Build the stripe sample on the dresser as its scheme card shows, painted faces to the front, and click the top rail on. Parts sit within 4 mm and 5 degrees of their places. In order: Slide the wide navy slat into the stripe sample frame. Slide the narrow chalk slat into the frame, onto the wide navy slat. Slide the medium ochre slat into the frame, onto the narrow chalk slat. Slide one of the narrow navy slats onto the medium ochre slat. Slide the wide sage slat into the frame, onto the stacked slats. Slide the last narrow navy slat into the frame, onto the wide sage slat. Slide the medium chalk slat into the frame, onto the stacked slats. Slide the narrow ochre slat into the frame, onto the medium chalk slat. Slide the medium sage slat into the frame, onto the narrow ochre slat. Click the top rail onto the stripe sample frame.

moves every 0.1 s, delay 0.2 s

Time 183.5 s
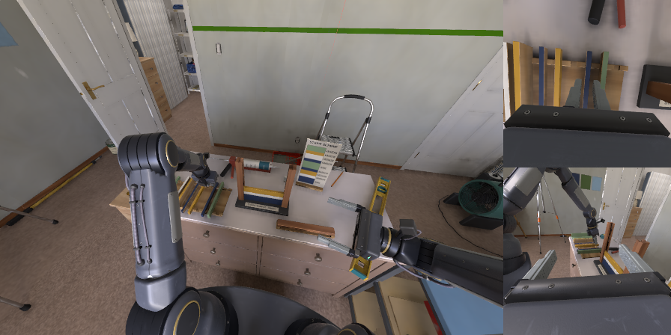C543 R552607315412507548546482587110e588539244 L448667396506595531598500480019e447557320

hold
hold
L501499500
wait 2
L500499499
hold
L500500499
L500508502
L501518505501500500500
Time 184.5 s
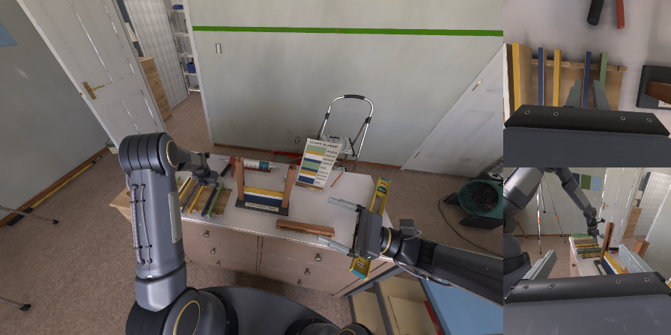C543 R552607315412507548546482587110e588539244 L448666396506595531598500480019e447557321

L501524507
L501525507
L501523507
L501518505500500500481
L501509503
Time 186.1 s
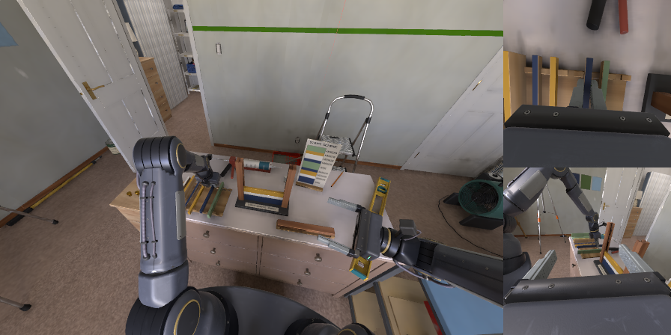C543 R552607314412507548546482587110e588539244 L449670400506594532598500480011e449562326

L518437494500512500500e499476472
L520436494500513500500
L521437494499513500500
L521437494499513500500
L521438494500514500500
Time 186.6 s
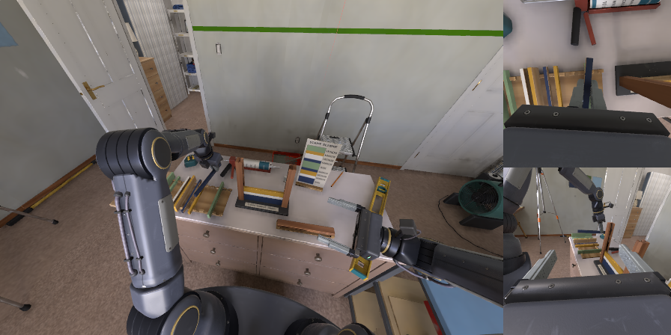C543 R552607315412507548546482587110e588539244 L458637398512594531592501462011e449549311

L524438493500515500500
L531443491500518499500
L538448489500522500500
L544461487500524500500
L547474486500526500500
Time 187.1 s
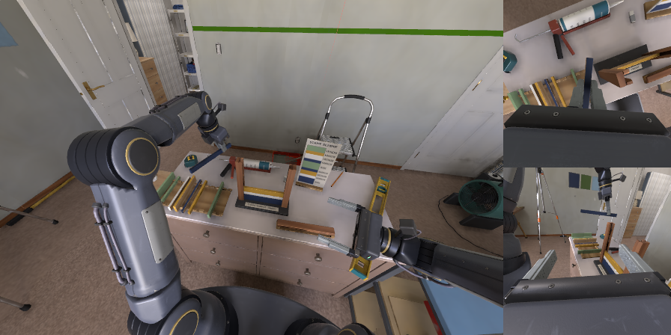C543 R552607315412507548546482587110e588539244 L472605395521594525577500436011e448543303

L549489485500527500500
L549500485500526500500
L551509484500526499500
L551514484500527499500
L550517484500527500500
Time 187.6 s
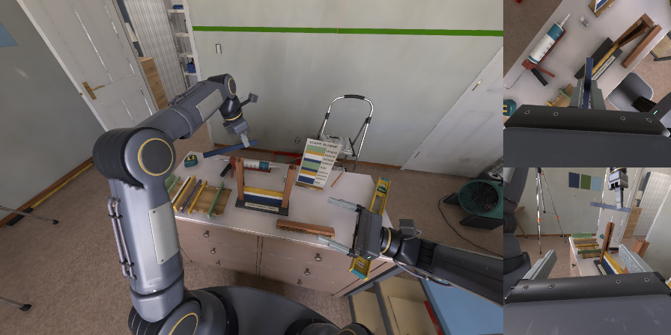C543 R552607315412507548546482587110e588539244 L498597387529595513538501408011e453545305

L549517484500526500500
L543515486500523500500
L535513488500519500500e522511512
L526509491500514499500e518509508
L517506493500510499500
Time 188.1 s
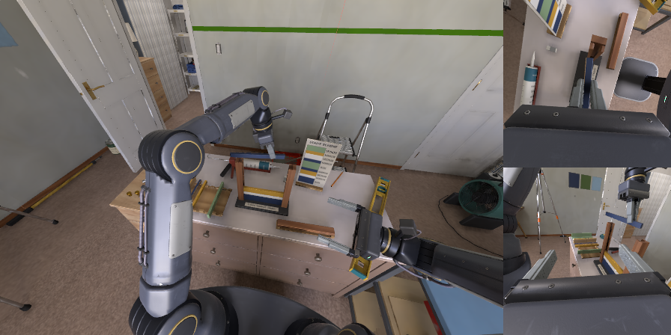C543 R552607315412507548546482587110e588539244 L524606380532595498492500400011e463550313

L507502496
L502501498500501500500
hold
hold
hold
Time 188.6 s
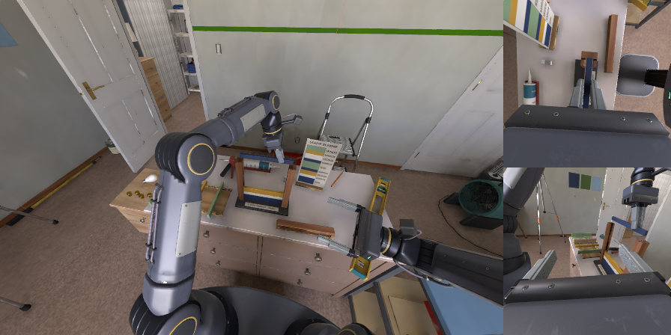C543 R552607315412507548546482587110e588539244 L531609378532595494480500402011e469553316

hold
L498499499
L497499499
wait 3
L499505499
L499511499
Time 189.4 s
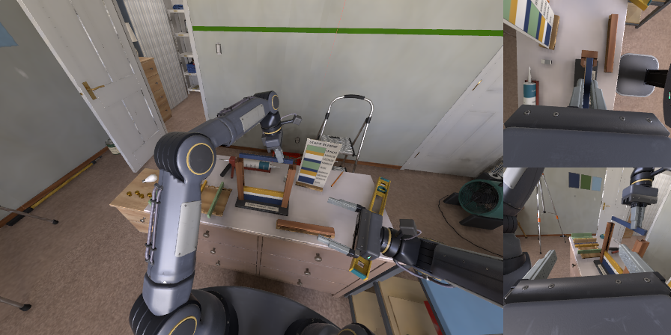C543 R552607315412507548546482587110e588539244 L530609378532595494480500402011e468553315

L499514499500501500500
L499513499
L499515499
L499518499
L499527499
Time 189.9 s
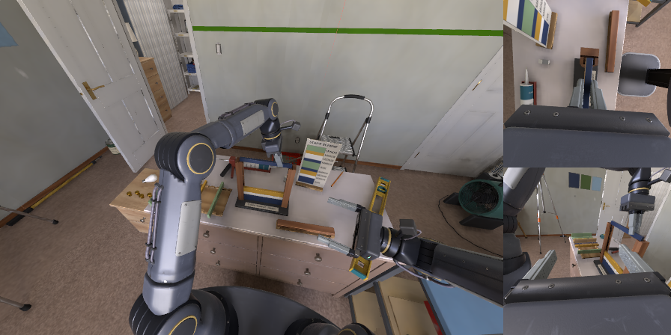C543 R552607315412507548546482587110e588539244 L530615378532595494480500402011e468553316

L499536499
L499542499
L499546499
L499546499
L499543499
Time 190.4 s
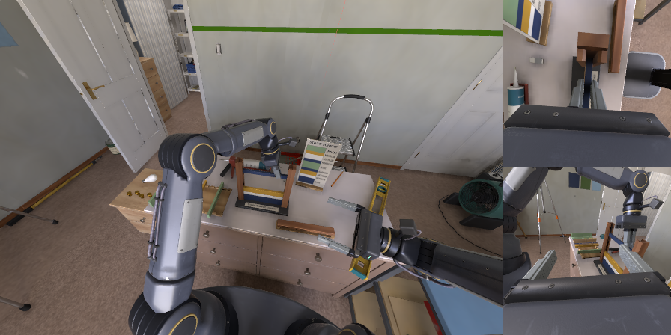C543 R552607315412507548546482587110e588539244 L530633378532595493480500402011e468556319

L499537499
L499527499
L499518499
L499512499500500500510
L499506499500500500508
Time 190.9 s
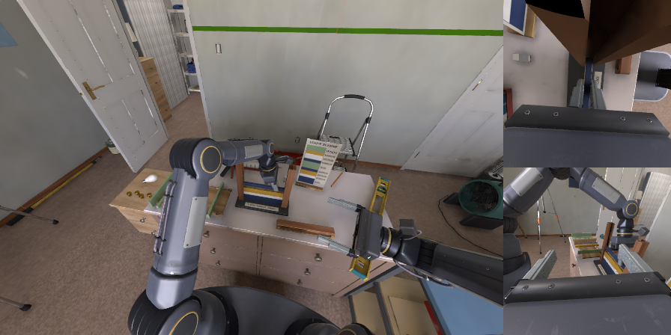C543 R552607315412507548546482587110e588539244 L530653378532595493480500402011e469562325

L499502499
hold
hold
hold
hold
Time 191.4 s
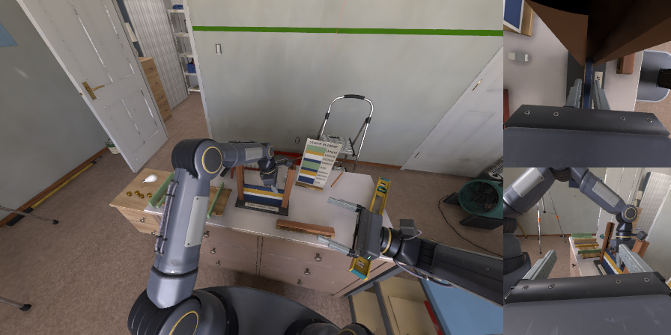C543 R552607315412507548546482587110e588539244 L530656378532595493479500402019e469563326

hold
L499491500
L499480500
L500467499
L500456498
L499446499
L498441499e500485485
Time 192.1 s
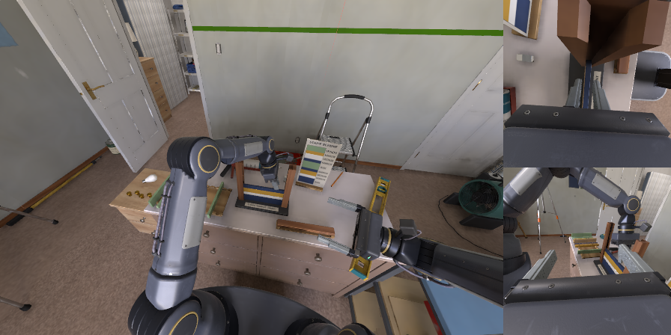C543 R552607314412507548546482587110e588539244 L530646378532595493480500402019e469561324

L496438500500499500500
L491443501500497500500
L475454505500493500500
L459466509500489500500
L446479512500485499500
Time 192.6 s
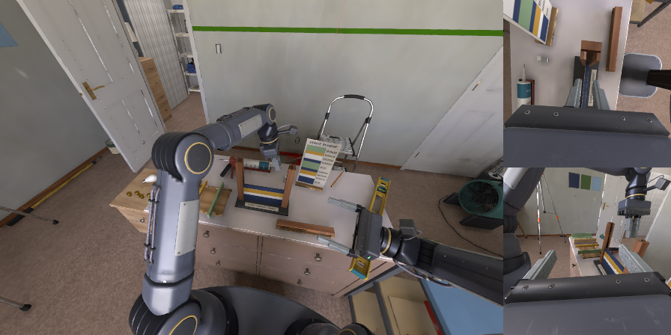C543 R552607315412507548546482587110e588539244 L527616378532595495483500402019e467553316

L442488512500484499500
L440491513500484500500
L440492513500484500500
L439493513500483500500
L440495513500483500500
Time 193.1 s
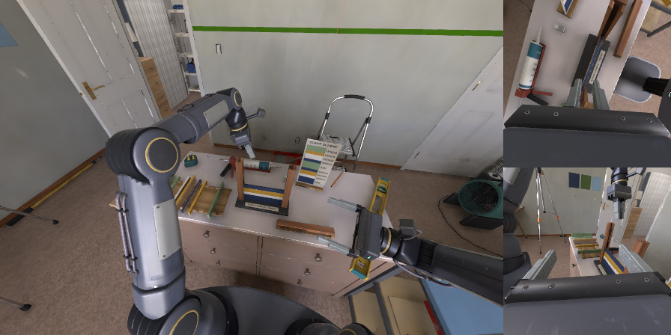C543 R552607315412507548546482587110e588539244 L498607385533594504511500401019e453547310

L439499513501483500500
L439503513501482500500
L439509513500482500500
L439515513500482499500
L443521513501483499500
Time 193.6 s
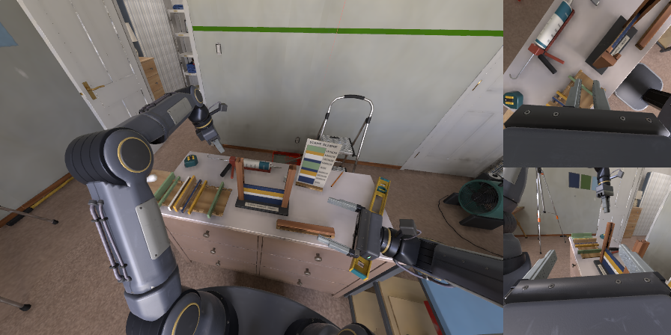C543 R552607315412507548546482587110e588539244 L466606392531594515542501409019e442546306

L445525512501483500500
L448530511500483500500e492509510
L449534510500483500500e492511513
L451537510501484500500e490514514
L452540510501484500500
